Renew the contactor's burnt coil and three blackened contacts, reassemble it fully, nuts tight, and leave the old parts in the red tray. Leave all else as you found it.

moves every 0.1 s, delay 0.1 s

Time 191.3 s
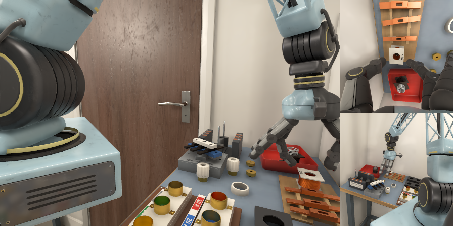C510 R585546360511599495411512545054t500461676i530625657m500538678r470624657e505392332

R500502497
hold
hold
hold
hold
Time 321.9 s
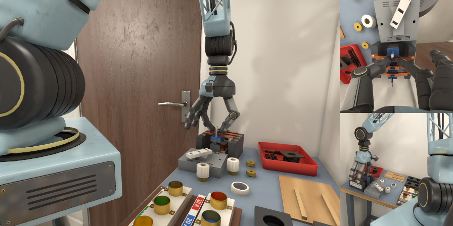C510 R538536411499600500417500555016t500472675i530594676m500512677r470596676e498387338

hold
Rt500511497i500503499m500485493r500502499
Rt500507498i500515493m500496497r500513493
Rt500501500i500518490m500510500r500522486
Rt500499501i500521487m500514501r500520487
Ri500516489m500515501r500515489
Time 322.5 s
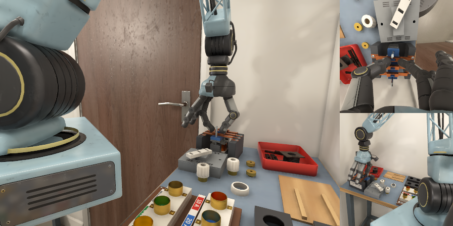C510 R538536411499600500417500555022t500473675i530612667m500519677r470615665e498387338

Ri500513490m500508501r500510492
Rt500499500
Rt500499500
hold
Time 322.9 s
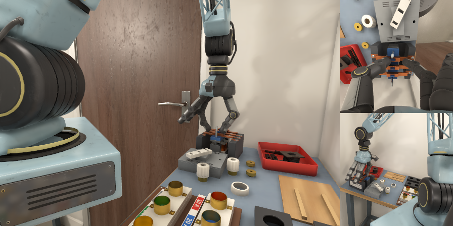C510 R538536411499600500417500555032t500472676i530625657m500527678r470624657e498387338

hold
R500493500t500499500
R500486500
R498477498
R497473496500502500500t500502500m500498500
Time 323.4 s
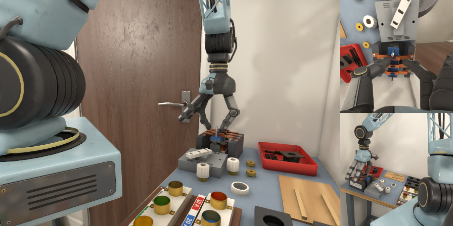C510 R538532411499600500416500555032t500471676i530625657m500527678r470624657e493385336

R494480492500504500500t500505500m500495500
R493491490500506501500m500495500
R493499489500506501500t500502500m500499500
R492503489500506500500t500504499i500499501m500494498r500499501
